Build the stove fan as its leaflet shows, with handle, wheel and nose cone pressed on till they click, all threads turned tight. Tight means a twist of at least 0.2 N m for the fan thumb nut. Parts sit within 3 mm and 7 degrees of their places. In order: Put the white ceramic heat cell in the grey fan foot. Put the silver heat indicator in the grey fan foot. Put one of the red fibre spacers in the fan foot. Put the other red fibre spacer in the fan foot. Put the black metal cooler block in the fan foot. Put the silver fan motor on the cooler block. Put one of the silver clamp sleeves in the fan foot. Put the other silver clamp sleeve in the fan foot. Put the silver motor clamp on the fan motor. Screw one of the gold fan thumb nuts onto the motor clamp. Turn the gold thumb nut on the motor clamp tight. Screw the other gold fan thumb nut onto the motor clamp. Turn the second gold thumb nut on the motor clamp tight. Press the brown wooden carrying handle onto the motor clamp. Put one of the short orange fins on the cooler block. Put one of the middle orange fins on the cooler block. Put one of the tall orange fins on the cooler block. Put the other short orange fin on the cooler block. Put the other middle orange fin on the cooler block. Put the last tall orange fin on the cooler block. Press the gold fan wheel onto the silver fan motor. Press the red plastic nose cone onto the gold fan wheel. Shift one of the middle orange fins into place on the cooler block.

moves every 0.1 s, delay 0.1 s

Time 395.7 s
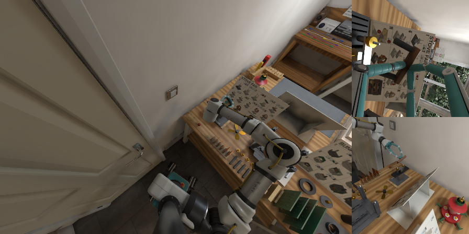C562 R605684381569535563545411499007t500482699i504504698m495504698e602618270

R495502495500495476500
R496510495500495471500
R496514496500496469500
R496516498500497475500
R496515499501498483500
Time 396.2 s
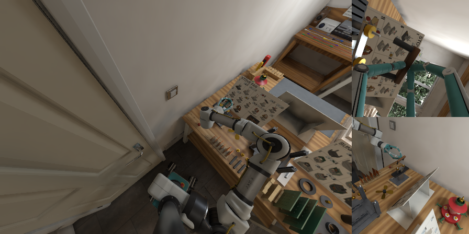C562 R605686380573509568511401502007t500482699i504504698m495504698e593620278

R497510499
hold
hold
hold
R499499499
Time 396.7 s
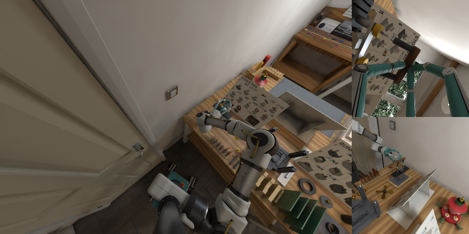C562 R604689379572501569500400501007t500482699i504504698m495504698e591623281

hold
hold
R497504498505502493500
R495509497510503487500
R493513496513503483500
R493511497514503483500e465533528
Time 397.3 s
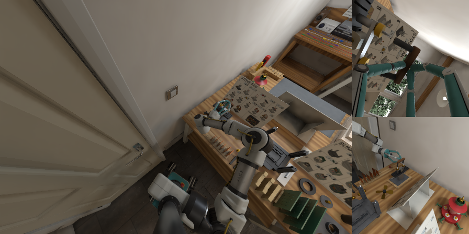C562 R604690379573488567489401494007t500482699i504504698m495504698e587629286

R494506497510502488500e471522520
R495502498506501493500e480511512
hold
hold
hold
